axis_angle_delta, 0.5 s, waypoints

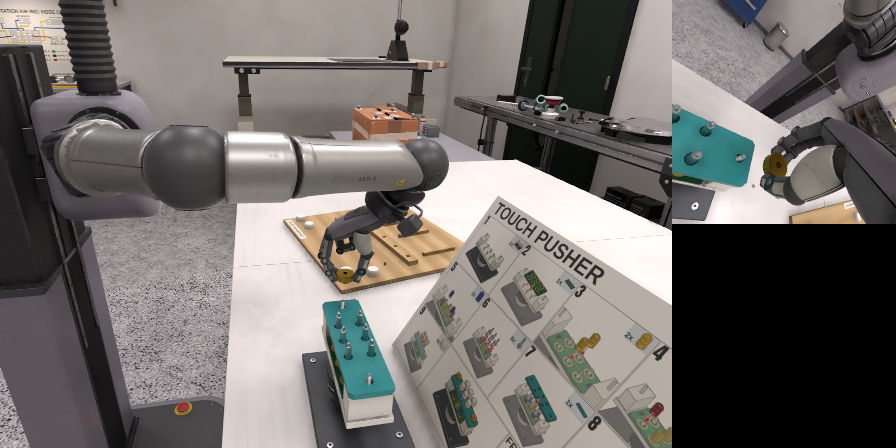R 431 -279 891, 1 1 -100, -90 44 0, 20, tips 12 23 104, 20 56 105, 5 55 105, -8 36 46. Base. Camera 300 -837 1220, 18 90 -39, 98 -19 2

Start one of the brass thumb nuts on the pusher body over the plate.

position: -0.8 -2.6 -1.1; rotation: -0.07 0.05 1.00 5.5; gripper: 0.5; thumb: 0.1 1.4 -0.4; index: -0.1 -0.7 -0.2; middle: 0.1 -0.7 -0.3; ring: 0.0 0.0 0.0
base: 0.0 0.0 0.0
